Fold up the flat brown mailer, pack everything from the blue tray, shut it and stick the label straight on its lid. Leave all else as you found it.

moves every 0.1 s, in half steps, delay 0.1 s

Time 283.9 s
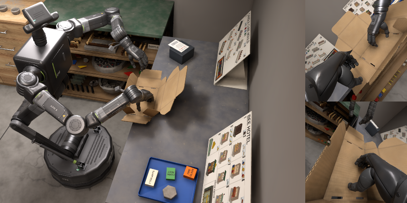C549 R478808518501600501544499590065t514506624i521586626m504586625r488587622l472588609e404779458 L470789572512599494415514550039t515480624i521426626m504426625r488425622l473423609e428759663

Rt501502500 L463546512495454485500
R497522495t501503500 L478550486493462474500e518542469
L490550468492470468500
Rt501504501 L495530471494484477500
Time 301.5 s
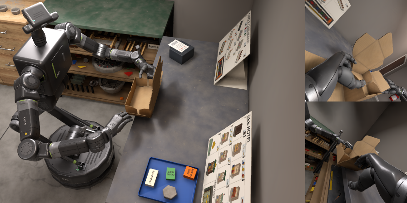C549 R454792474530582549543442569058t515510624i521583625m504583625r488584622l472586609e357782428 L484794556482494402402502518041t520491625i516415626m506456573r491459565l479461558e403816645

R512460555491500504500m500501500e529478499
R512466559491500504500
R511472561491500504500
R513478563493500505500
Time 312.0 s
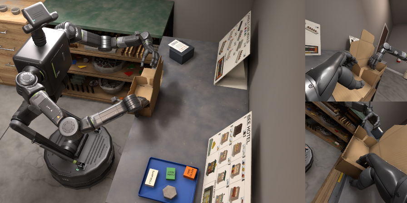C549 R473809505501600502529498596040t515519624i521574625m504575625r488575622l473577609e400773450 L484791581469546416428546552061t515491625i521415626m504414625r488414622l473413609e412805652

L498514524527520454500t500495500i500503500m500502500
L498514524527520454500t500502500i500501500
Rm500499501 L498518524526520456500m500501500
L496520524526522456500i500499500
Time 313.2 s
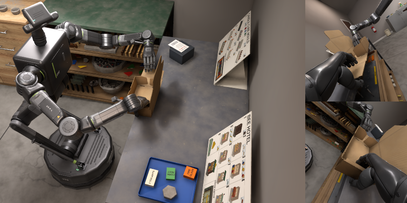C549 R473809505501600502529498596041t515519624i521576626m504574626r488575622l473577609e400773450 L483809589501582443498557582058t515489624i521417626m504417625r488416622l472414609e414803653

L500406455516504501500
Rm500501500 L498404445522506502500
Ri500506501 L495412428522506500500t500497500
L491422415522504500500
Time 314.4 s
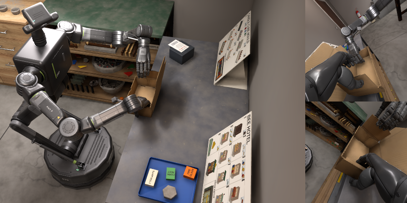C549 R474809505501600503530497595042t515519624i521577626m504575625r488575622l473577609e400773450 L476776549499598480505520598057t514489624i521417626m504417625r488416622l472414609e440779628

Ri500501500 L510500614496486501500t501499500
L509500616496486501500
L510504614490488500500t501501500
Ri499501500 L512510614484488499500
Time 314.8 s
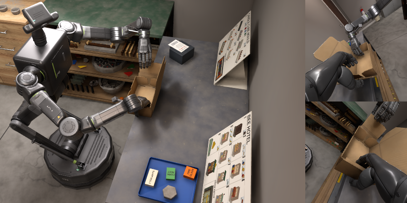C549 R474809505501600502530497595041t515519624i521576625m504574625r488575622l473577609e400773450 L478776570501597477497523597056t515488624i521417626m504417625r488416622l472414609e434782644

L514518614474488497500
Ri499501501 L513520606470488497500t500501500e431526569
Ri500500501 L508514567480492498500
hold
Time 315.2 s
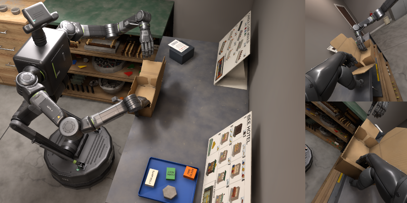C549 R474809506501600502530498595040t515519624i521575625m504574625r488575622l473577609e400773450 L481779593505592460489540591057t515489624i521417626m504417625r488416622l472414609e421787660

Ri500501501 L501500496
hold
hold
hold
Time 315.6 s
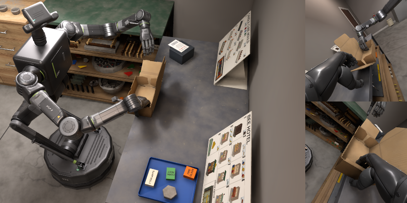C549 R474809506501600502530497595041t515519624i521575625m504575625r488575622l473577609e400773450 L481780596506590458488543590057t515489624i521417626m504417625r488416622l472414609e419788662

Ri500500501 L500500498
L498500498
hold
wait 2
L512528523488502500500
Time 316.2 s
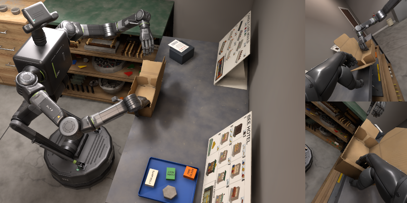C549 R474809506501600502530497595040t515519624i521575626m504575625r488575622l473577609e400773450 L481780596506590458488543590057t515489624i521417626m504417625r488416622l472414609e418788662

L523558543476504498500
L519580532474502497500
L506580499480500496500
L491544450490500498500
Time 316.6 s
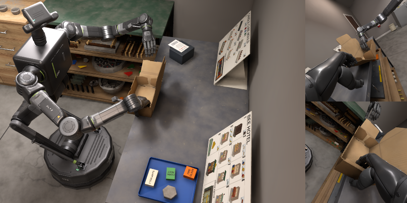C549 R474809506501600502530497595040t515519624i521574626m504575625r488575622l473577609e400773450 L484792602506583445490556582057t515489624i521417626m504417625r488416622l472414609e412797661

Ri501501500 L481498413496500499500
L481464415502500500500
Rm500499500 L484452434506500501500
L486452441510500500500
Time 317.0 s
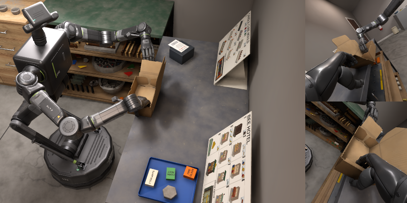C549 R474809506501600502530497595041t515519624i521575625m504575625r488575622l473577609e400773450 L481793589507582443490558581057t515489624i521417626m504417625r488416622l472414609e413800657

L487458439510500500500m500499500
L486466432510500502500
L484474430510500502500
L483484426510500502500
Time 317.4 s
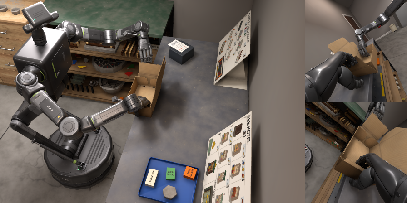C549 R474809506501600502530498595040t515519624i521574625m504575625r488575622l473577609e400773450 L478784577506586449490552585057t515489624i521417626m504417625r488416622l472414609e419796654

L485494424508502501500t500502500i500498500m500499500r500499500l500498500
Ri500500501 L499508427510510500500i500497500
Rm499499500 L512518433514518501500t500503500i500495500m500498500r500498500l500498500
L512530445522524500500t500503500i500493500m500497500r500498500l501500500
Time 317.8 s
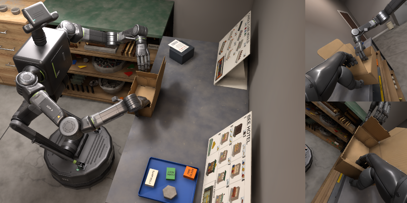C549 R474809506501600502530498595040t515519624i521574625m504575625r488575622l473577609e400773450 L476783562504589455492545589058t515490624i521419625m504416625r488415622l472413609e426794645

L506540458531528500500i500493500r500498500l501500500
L501544472535526498500i501494499l500499500
L502544480537520497500t500499500i501498500r500501500l499500500
Ri499500500 L500542490538510495500t500494500i500504500m500501500l500501500
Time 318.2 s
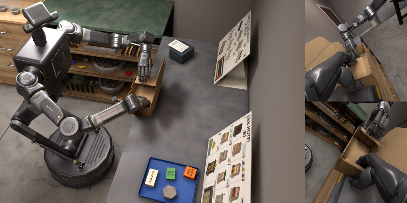C549 R474809506501600502530497595040t515519624i521575625m503574625r488575622l473577609e400773450 L477791554497596473509527596065t515493624i521411625m504414625r488413622l473412609e435788634

Rm501500500 L499540494536504494500t501487499i499508500m500503500r500504500l500504500
L500534498529500495500t501478498i499513500m500506500r500504500
L502528500525498496500t501478497i500512500m500507500r500505500l500504500
Ri500499500 L501522504519498497500t501488499i500507500m500505500
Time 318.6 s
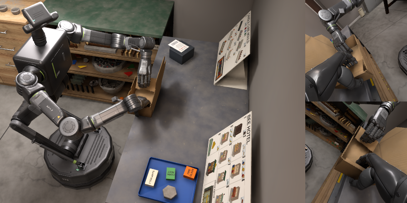C549 R474809506501600502530497595040t515519624i521575625m504574625r488575622l473577609e400773450 L477800553500600498515502599050t515483624i521418625m504416625r488416622l473415609e438784629

Ri500499501m500501501 L500520502516500499500t501484497i500511499m500509500r500507500l500507500
Ri500499501 L500518502513500498500t501484496i500512498m500509499r500509500l500509500
Rm500502501 L500516500508500499500t501483496i500511498m500509499r500509500l500509500
Ri500499501 L500514500504500499500t502482495i500510498m500507499r500507500l500507500
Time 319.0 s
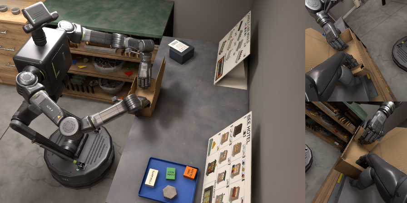C549 R474809506501600502530498595040t515519624i521575625m504573625r488575622l473577609e400773450 L478803555502599511514489598032t515474623i521428625m504425625r488424622l472422609e439783627

L500512500504502501500t502482495i500508498m500506499r500505500l500505500
L498512500504502501500i500506499r500504500l500504500
Rm500502501 L498510498502500500500t502483495i500506499m500504499r500504500l500503500
L498510498t502486496m500502500
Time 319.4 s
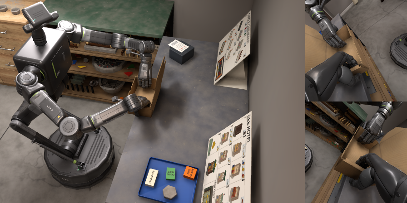C549 R474809506501600502530498595040t515519624i521574625m504574625r488575622l473577609e400773450 L478805557502599515514485598017t516466621i521436623m504433623r488432622l472430609e439782627

L500510498t502482494i500507498m500504499r500503500l500503500
Rm500502500 L500510500498500502500t502481493i500508498r500504499
L500510500t502478492i500509498m500505499r500505499l500503500
L500510500t502478492i500509498m500505499
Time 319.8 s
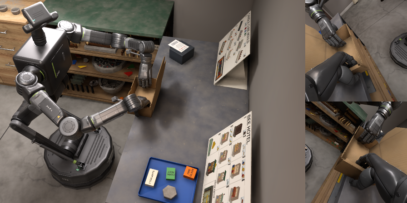C549 R474809506501600502530497595040t515519624i521574626m504574625r488575622l473577609e400773450 L478806557502599515514485598012t516464621i521439623m504436623r488435622l472433609e439783628

L498510498496500501500i500508498m500505499r500504499l500503500
L498508500487500502500t502481492i499509497m500504499l500503500
Rm499500500 L499508504477500504500t502481492m500505499r500503499
L501508506471500505500t502481492l500502500
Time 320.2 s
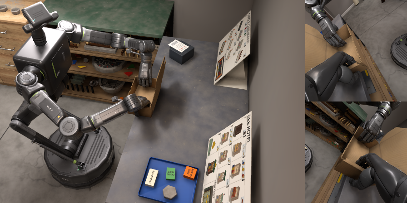C549 R474809506501600502530497595041t515519624i521574626m504576625r488575622l473577609e400773450 L478806558502599511514489598005t516460621i521441623m504439623r488437621l472436609e438784630

L501508508471500505500i500510497m501506499r500504499l501502500
Ri500499500m500499500 L502508509473500505500i500511497m501507498l501503499
L503506507473500505500t503483493l501504499
L501506506475498504500i500512496r501506498
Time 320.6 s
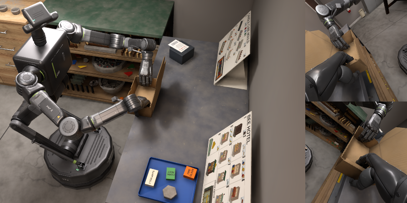C549 R474809506501600502530497595041t515519624i521575626m503576625r488575622l473577609e400773450 L478806559499600491515509598004t515458620i520440624m504438624r487437622l472435610e434789634

Rm501498500 L501506506477498502500t502484494
L501504506479498502500
L503504507483496503500e485514518
Ri500498500m500497500 L503504507487494502500
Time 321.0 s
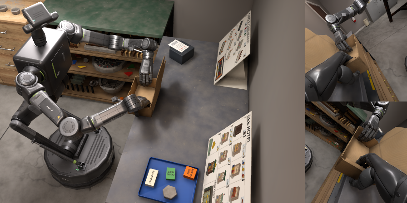C549 R474809505501600503530497595041t515519624i521575625m504576625r488575622l473577609e400773450 L478806559496597475516525595004t515459621i521441624m504440624r488438622l472434609e431793637

Li499510496m500507497l500504499
Ri500497500
hold
L501504506496494501500
L502508502508494499500t502485495m500508496l501504500
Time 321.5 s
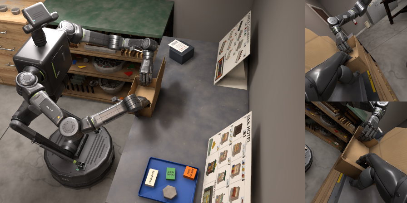C549 R474809506501600503530497595041t515519624i521575625m504575625r488575622l473577609e400773450 L478806559496596474516527595004t515459621i520441624m504439624r488438622l472433609e431793637

Ri500497501 L500512500523494496500t502489496i500508497m500506497r500504498l501503500
Rm500498501 L498514500531494496500t500496499i500503499m500502499r500502500l500501500
Rm500498501 L500518498533494496500t500501500i500501500m501500500r501500500l500499500
L500520498535496496500t500502500i500499500m500499500r500499500l499497500
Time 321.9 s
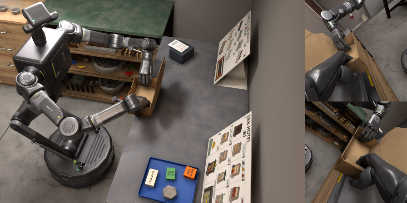C549 R474809506501600502530497595040t515519624i521575626m504574625r488575622l473577609e400773450 L478806559499599488516512598004t515458621i520440624m504438624r487437622l472434609e434789636

Ri500497500 L500516498533496496500t500502500i500499500m500499500r500499500l499497500
Lt500503500i500498500m500498500r500498500l500496500
L502504500502498500500t500508501i500495500m500495500r500495500l500494500
Rm501500500 L502504502492500501500t500515502i500487500m500489500r500489499l500491500
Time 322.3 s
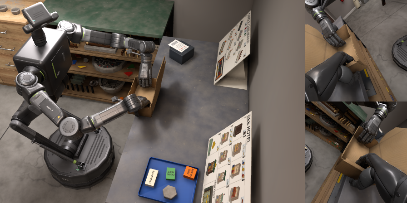C549 R474809506501600503530497595040t515519624i521574626m504573626r488575622l473577609e400773450 L478808559502600508514491599009t515461621i520438624m504436625r488435622l472431609e437785632

R495524493t500498500i500499500m500503500r500502500l500502500 L500502500489500502500t500515503i500484501m500487501r500491500l500494500
R494510487i500501500 L500500498489500502500t500512502i501484501m500488501r500495500
R493490482m500504500 L500492498491500502500t500506501r499500500l500501500
R494450487 L498454498494500501500t500506500i501491500m500493500r500498500l500498500
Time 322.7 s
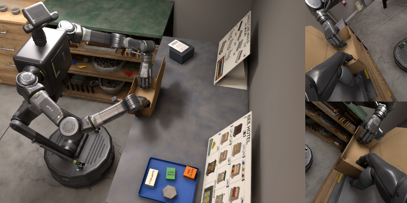C549 R474808505501600502530498595042t515518624i521576626m504575625r488576622l473579609e400773450 L478808559500600502514498599037t515477624i520425625m504424625r488425622l472423609e436787633

R494408497498502500500i500499500m500501500 L498412500496498499500i500499500m500498500
R489394504500510498500i500501500 L494396501494490497500i500504500m500502500
R485410505505522495500 L489410502490478498500t501494500i500503500m500501500r500501500l500501500
R480444507514540488500e461492458 L486440501482460497500t501486499i500505500m500503500
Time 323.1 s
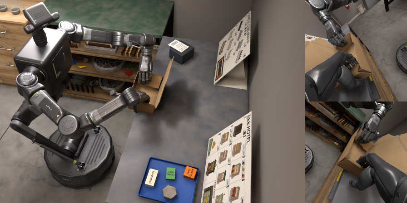C549 R473794503501600501533499595044t515517624i521575626m504577625r488577622l473579609e400766448 L478794558500600499512501599049t515483624i521419625m504420625r488422622l472421609e438782633

R476474508521556484500e437510444 L484472501476444496500t502480496i500507499m500503499r500503499
R470494509523564484500 L480490500472436495500t501485497
R468496510524566482500 L478494500470434495500t500493499i500505500m500504500l500502500
R467494512524566482500 L478496500470436495500t500502502i500500501m500502501l500504500
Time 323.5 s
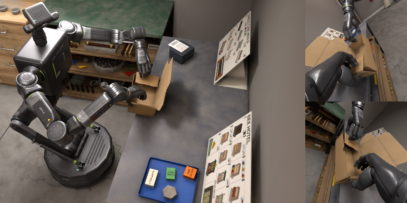C549 R469786505513599510564484575045t514516624i521576626m504577625r488577622l473579609e389767438 L476786558507599484475517595027t516467622i521426624m504424624r488425621l472422609e433785642

R467494514524566482500t501502500 L478496498470434495500t499520503i500496501m500499501r500498501l500498500
R468496517524564482500 L478496498472436495500t500522502
R470496517526564482500t503504500 L478498496472436495500t502519500
R470498517526566482500 L481500494470434495500
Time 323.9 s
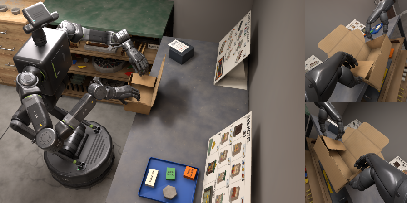C549 R463785508533593515587464535047t512515624i521576626m504577625r488577622l473579609e379772433 L472785557522593471437536569044t512483625i521424625m504424625r488424622l472422609e424794649

R472502517523564484500t506505501 L479506492470436495500t507501500
R481530517519552487500t510505501 L483532493476450496500t511494501
R491556515514536490500t515506501 L492556490482464499500t518491502
R515548509509520496500t518506501 L515546484490480500500t521488502
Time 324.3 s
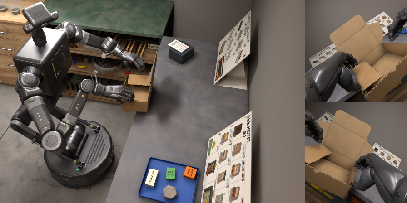C549 R458788509551586511586451487045t501516623i521576626m504577625r488577622l473579609e380787440 L469789558541585467417550526057t499495622i521424625m504423625r488423622l472421609e415809642

R540522503t520505501 L537520478t524485502
R557510502t525504502e526498515 L557514476t526483502
R563508501t528504501e528494513 L564518475t528481501
R562506503t530503501e530496516 L566520473496498501500t530480501
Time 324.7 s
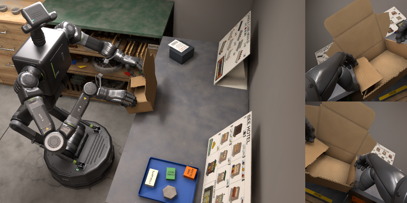C549 R464792507554584509584449482043t500519622i521577626m504577625r488577622l473579609e381788441 L474790557543585469416550521054t499493622i521424625m504423625r488423622l472421609e417809639

R562504503t532502501 L564524471t532480500
R564508506t529502501 L561524468t531486500
R560508507t530503501 L551518465493500503500t531493500
R539482511507500505500t530503500 L530486471495500507500t529498501
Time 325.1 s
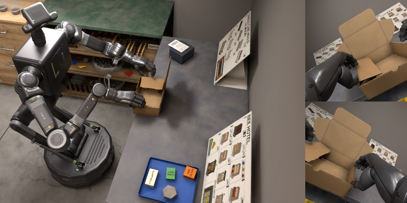C549 R475791504552585509584450482043t503519623i521576626m504577625r488577622l473579609e385786442 L487790555543585470416550520034t504472621i521424625m504423625r488423622l472421609e421806636

R522456514508502512500t531504500 L513458476497500514500t529502501e539468466
R523458510512506523500t532505500 L516460481500496524500t530503501
R532482504514508535500t532507499 L526484482501494537500t531504501
R539500499517510542500t531507499 L533502484502492545500t531504500
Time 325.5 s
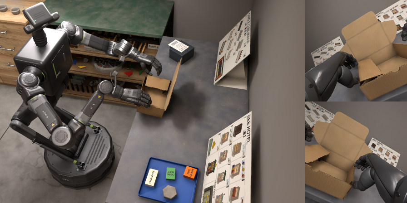C549 R483785501541590511590462478045t507516624i521576626m504577625r488577622l473579609e393779445 L495785554533590472410539518036t506475623i521424625m504423625r488423622l472421609e431798628

R541502497516510544500t529507498 L538506483504492547500t530504500
R541506499516510544500 L537508484504492547500t529503499
R536506501515510541500 L533506484504494543500t527502499
R521502508511506526500t524499499e535472533 L517502485501496529500t526502499
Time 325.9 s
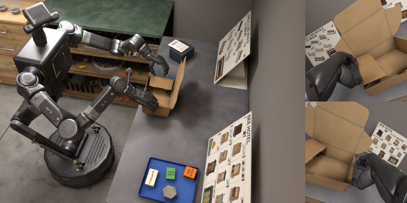C549 R489787497517597517595489470038t513523623i521576626m504577625r488577622l473579609e400773451 L502787555508597477402511514041t511480624i521424625m504423625r488423622l472421609e437790620

Rt523496500
Rt522494500 Lt524501499
Rt521492500
Rt521492500 Lt523501499
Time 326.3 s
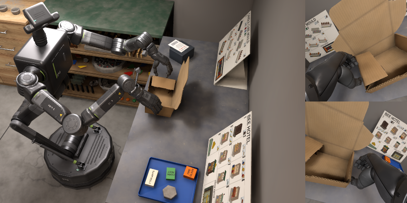C549 R492787496506598520595501468037t516524623i521576626m504577625r488577622l473579609e404770454 L505787555496598479401499512043t514481624i521424625m504423625r488423622l472421609e440785617

Rt520492500 L493502484
Rt520493500 Lt523502499
hold
Lt522502500
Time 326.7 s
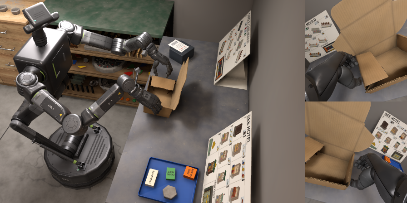C549 R492787496506598520595501468044t514517624i521576626m504577625r488577622l473579609e403770454 L505787555497598479401499512043t514482624i521424625m504423625r488423622l472421609e440785617

Rt520498499
Lt522501500
Rt519500499 Lt522501499
Lt521501499
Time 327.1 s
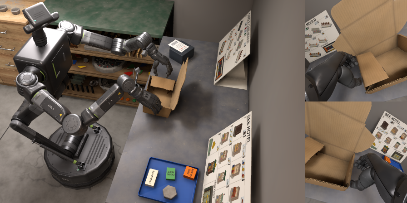C549 R492787496506598520595501468047t514515624i521576626m504577625r488577622l473579609e403770454 L505787555497598479401499512044t513482625i521424625m504423625r488423622l472421609e440785617

hold
Rt518501500
hold
Lt520501500
Rt519501500
hold
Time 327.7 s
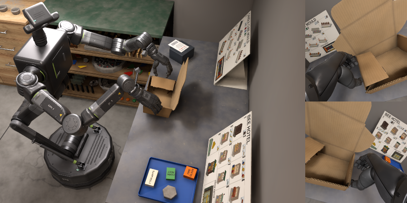C549 R492787496506598520595501468044t513517624i521576626m504577625r488577622l473579609e404770454 L505787554497598479401499512044t514483624i521424625m504423625r488423622l472421609e440785617

Rt518500500 Lt519501499
hold
hold
R499498518
Lt518500500
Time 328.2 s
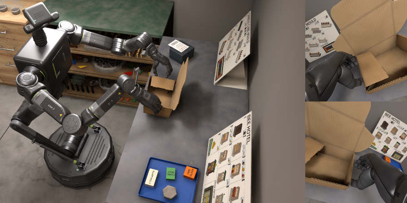C549 R492787496506598520595501468043t513518624i521576626m504577625r488577622l473579609e404770454 L505787554497598479401499512045t513483624i521424625m504423625r488423622l472421609e440785617

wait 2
Rt518498500 Lt518500500
hold
Rt518498499
Lt518500500
R495504517501500496500 L488502488498500498500t517500500
R486516520500500488500 L480508488496500489500
R480526519499500482500 L474514489495500483500
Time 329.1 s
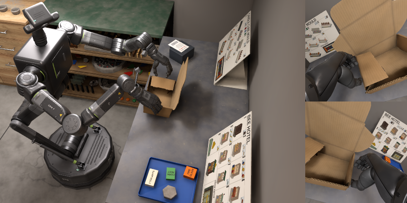C549 R492787497507598520595499468044t513517624i521576626m504577625r488577622l473579609e403770453 L505787554498598479401500512044t513482625i521424625m504423625r488423622l472421609e439786617

R476528518500500480500 L472516489495500481500
R480522519501500484500 L476512489495500485500t518501499
hold
R497502506 L492502499498500500500
